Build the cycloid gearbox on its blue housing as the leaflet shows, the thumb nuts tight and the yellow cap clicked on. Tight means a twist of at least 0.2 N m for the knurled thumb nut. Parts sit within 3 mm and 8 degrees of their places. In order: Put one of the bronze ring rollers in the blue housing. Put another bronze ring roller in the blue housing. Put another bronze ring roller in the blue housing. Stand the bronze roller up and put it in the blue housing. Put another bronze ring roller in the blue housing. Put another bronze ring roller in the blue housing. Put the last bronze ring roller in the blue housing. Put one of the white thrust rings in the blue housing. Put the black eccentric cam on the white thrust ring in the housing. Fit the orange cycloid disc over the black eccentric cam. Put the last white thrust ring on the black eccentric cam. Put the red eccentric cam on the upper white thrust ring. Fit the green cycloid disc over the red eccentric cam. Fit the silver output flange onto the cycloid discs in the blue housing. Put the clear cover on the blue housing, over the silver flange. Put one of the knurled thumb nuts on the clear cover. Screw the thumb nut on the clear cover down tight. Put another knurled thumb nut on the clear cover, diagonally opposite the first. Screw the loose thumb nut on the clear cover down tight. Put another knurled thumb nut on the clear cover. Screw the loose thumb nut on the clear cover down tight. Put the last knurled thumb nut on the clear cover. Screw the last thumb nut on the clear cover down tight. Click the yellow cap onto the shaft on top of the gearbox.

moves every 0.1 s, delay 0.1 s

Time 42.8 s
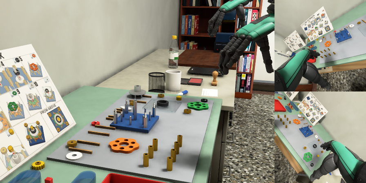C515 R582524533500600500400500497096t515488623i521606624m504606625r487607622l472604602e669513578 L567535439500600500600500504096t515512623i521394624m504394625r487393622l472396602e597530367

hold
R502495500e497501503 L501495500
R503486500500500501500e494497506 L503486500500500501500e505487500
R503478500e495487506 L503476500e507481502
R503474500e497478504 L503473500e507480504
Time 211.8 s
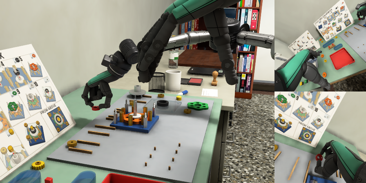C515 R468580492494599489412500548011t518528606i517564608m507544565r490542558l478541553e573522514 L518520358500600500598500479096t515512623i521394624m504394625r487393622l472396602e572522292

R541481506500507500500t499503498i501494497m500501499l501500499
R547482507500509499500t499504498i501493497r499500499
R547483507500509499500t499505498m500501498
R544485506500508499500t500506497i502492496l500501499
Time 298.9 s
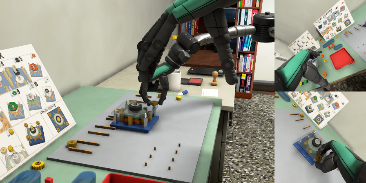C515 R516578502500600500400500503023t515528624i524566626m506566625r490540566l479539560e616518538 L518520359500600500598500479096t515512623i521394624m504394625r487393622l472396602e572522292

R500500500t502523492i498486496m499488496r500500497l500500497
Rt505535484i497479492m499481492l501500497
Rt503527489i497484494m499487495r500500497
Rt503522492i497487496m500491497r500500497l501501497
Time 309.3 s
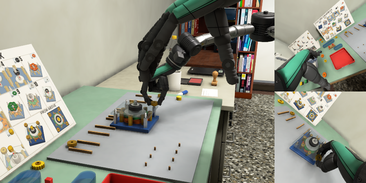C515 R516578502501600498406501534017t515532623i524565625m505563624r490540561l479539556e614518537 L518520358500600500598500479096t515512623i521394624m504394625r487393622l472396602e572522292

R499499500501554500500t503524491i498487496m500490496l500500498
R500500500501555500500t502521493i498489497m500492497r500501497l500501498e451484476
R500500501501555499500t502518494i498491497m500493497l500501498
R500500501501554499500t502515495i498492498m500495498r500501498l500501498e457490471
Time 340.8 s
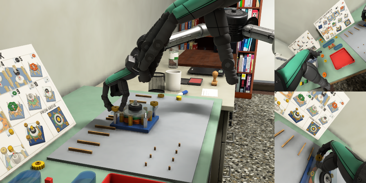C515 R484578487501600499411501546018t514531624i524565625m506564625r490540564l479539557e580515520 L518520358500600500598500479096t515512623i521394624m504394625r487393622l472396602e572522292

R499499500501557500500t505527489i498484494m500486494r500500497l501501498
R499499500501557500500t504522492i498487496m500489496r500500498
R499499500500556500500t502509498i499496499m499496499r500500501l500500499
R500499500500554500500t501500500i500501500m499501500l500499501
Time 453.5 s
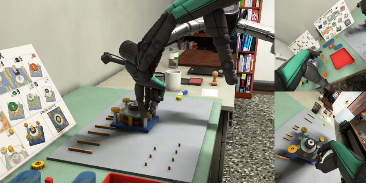C515 R507578479500600498542501591025t513525625i524566626m506563625r490541557l478541552e566508500 L518520358500600500598500479096t515512623i521394624m504394625r487393622l472396602e572522292

R501499500500447500500
R501500500500447500500t501501500i500501500m500502500r500499502l501500502e526498533
R500500500500447500500m500502501r500499506l501499505
R500499500500447501500m501502501r500499505
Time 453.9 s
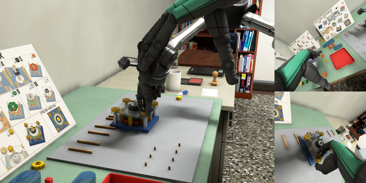C515 R508578479501600499467502594029t514523624i524568626m506566624r490541557l478540552e575503511 L518520358500600500598500479096t515512623i521394624m504394625r487393622l472396602e572522292

R501499500500447501500t501501500
R501499501500447500500r500500502l500500502e537509531
R500500501500448500500t501505500i500495500m500496500r500500504l500500503
R500500501499451500500t500505500i500494500m500495500
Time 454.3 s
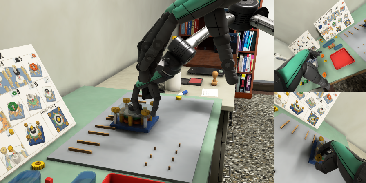C515 R508578479502600500410502543029t515525624i524569626m507568625r490540562l479540557e590506525 L518520358500600500598500479096t515512623i521394624m504394625r487393622l472396602e572522292

R500500501499456500500t500505500m500495500e522511515
R499499501499471501500t500503499i499497499m500498499
Rt501513496i498492497m500494497r500500499l501500499
Rt502524491i498487495m499490495r500500497l501500497
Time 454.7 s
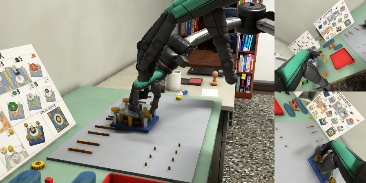C515 R507578479500600501401501483021t515529625i524566626m506564626r490540566l478539559e599510531 L518520359500600500598500479096t515512623i521394624m504394625r487393622l472396602e572522292

Rt503528489i498484495m499487495
R500499500499502500500t503525490m499489495r500500497
R501500500499518499500t502520493i498487497m500492497r500500497l500500498e495506500
R501500500500537499500t502518494i498489497m500493497l500500498e486509496 Le498501500
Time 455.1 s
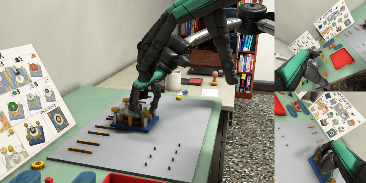C515 R508578479500600500402500482018t515531624i524565625m506562624r490540563l479540557e600511531 L518520359500600500598500479096t515512623i521394624m504394625r487393622l472396602e572522292

R500500500500548500500t503519493i498487496m500492497r500500497l500500498
R500500499500552500500t503520493r500500497l500501498
R500500500501554500500
R500500500501555500500i498488496r500501498l500501498e459491466
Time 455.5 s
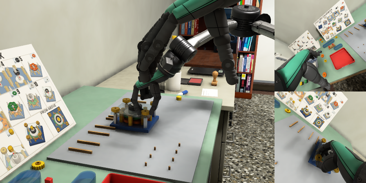C515 R508578479501600498410502543018t514531623i524565626m506563624r490540559l479540554e591512527 L518520358500600500598500479096t515512623i521394624m504394625r487393622l472396602e572522292

R499500500501555499500e462491464
R499500501501555499500t504519493i498489496m500493497l500501498e465493462
R499500501501555499500i498490497r500501499
R500500501501554499500t505518494i498492497m500494497e473500464
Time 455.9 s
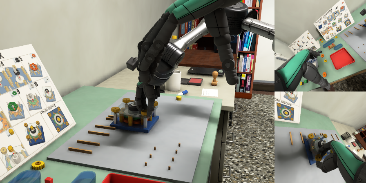C515 R508578479501600498468502595018t513530624i524564625m506562624r490541557l478541552e575508513 L518520358500600500598500479096t515512623i521394624m504394625r487393622l472396602e572522292

R500500502500554499500t502509498i499497499m500498499e478497465
R500499502501554500500t500501500i500501500m500501500r500499501l500499501e481501468
R500499502501538500500t500499500i501502500
Ri501503500m500502500
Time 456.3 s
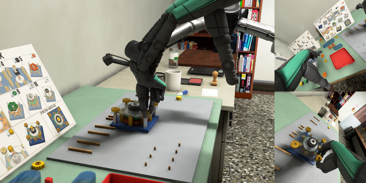C515 R508578479500600499544501590020t512528624i524564625m506563624r491541557l478541551e565509500 L518520358500600500598500479096t515512623i521394624m504394625r487393622l472396602e572522292

R500500502500488500500t502499499i500503500m500502500
R500500501500464500500t502499499i500503500m500503500
R500499501500450500500e517483521
R501499500500447500500t501500500
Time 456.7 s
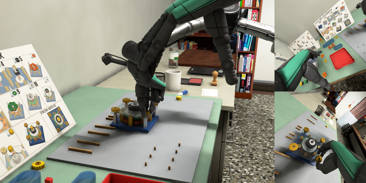C515 R507578479500600499534501594026t512525623i524567625m506565624r491540558l478541552e566508501 L518520358500600500598500479096t515512623i521394624m504394625r487393622l472396602e572522292

R501499500500447500500t501501500
R501500500500447500500
R500500500500447500500t501500501m500501501r500500502l500500502
R500499500500447500500l500500503
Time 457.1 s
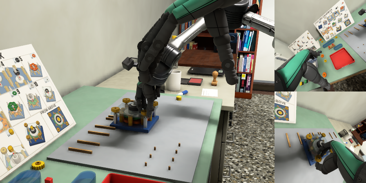C515 R508578479501600499457501590027t514525623i524568625m506566624r491540558l478541552e577503513 L518520358500600500598500479096t515512623i521394624m504394625r487393622l472396602e572522292

R500499500500447500500
R501500501499447500500t501500500i499501500r500500506l501499506
R501500501499449500500t501505500i499497501m500495500r499500506
R500500501499452501500l501499504
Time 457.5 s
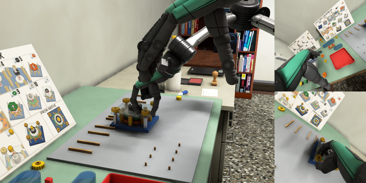C515 R508578479502600500403502525028t514525624i524569625m506567625r491540562l478540557e595508529 L518520358500600500598500479096t515512623i521394624m504394625r487393622l472396602e572522292

R499499501499463501500e517509511
R500500501499481501500i500498499m500499499r500500501
R500500500t501514496i499492497m500494497r500500499l500500498
Rt503526490i498486495m500488494r500500497
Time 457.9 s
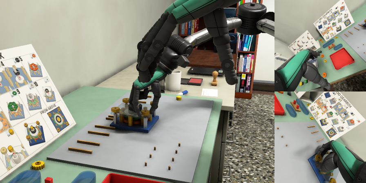C515 R508578479500600500402500482022t515529624i523567626m506564625r490540566l479539560e600510531 L518520359500600500598500479096t515512623i521394624m504394625r487393622l472396602e572522292

R500499500499500500500t502524491i499487496m500489495l501500497
Rm500489496r500500497
Rt502522492r500500497l501501497
R500499499500509499500t502521493m499490497e497503500
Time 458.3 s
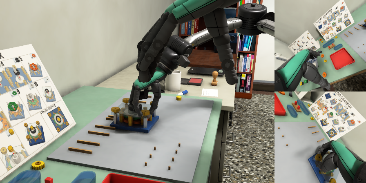C515 R508578479500600499402500482018t515531624i524566625m506562624r490540563l479539557e600511531 L518520359500600500598500479096t515512623i521394624m504394625r487393622l472396602e572522292

R501500499500528499500t502520493i498489497m499491496r500500497l500500498e489508498
R501500499500543500500t502519493m499491496r500501497l500500498
R500500500500551500500t503519493l500500498
R500499500500554500500t503521492i497488497m500490496r500501498l500501498
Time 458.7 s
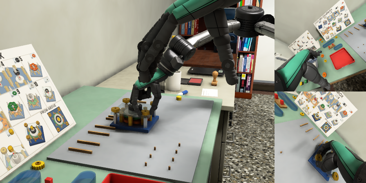C515 R508578479501600499403501525018t514531624i525566625m506562625r490540559l479540554e593511528 L518520358500600500598500479096t515512623i521394624m504394625r487393622l472396602e571522292

R499500500501554500500t504522492r500501498l500501498
R499500500501554500500
R499500500501555499500t504522492m500492497r500501499e463494463
R499500501501555499500t504521493i499490497r500501499l500501499
